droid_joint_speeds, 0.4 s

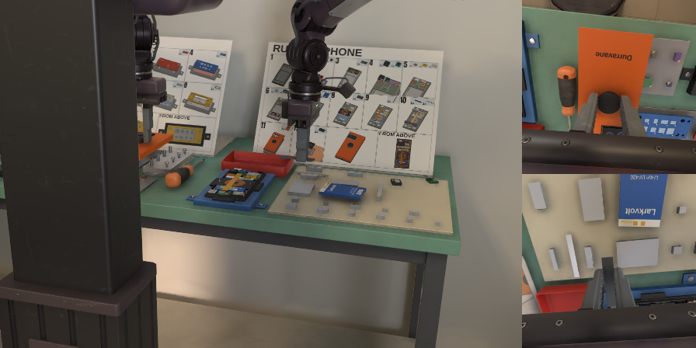R joints 72 32 -102 78 -66 -10 46, 496 -172 919, -1 0 -100, -100 1 1, 13. L joints 71 41 -100 102 -70 -19 149, 411 158 953, 0 0 -100, 0 100 0, 28. Torso joints 910. Base. Camera -723 -377 1283, 92 22 -31, 24 -97 2

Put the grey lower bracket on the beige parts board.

[-0.05, -0.10, -0.03, -0.42, 0.11, 0.14, -0.28, 1.00, 0.00, 0.00, 0.00, 0.01, 0.00, 0.00, 0.00, 1.00, 0.000, 0.000, 0.000, 0.000]
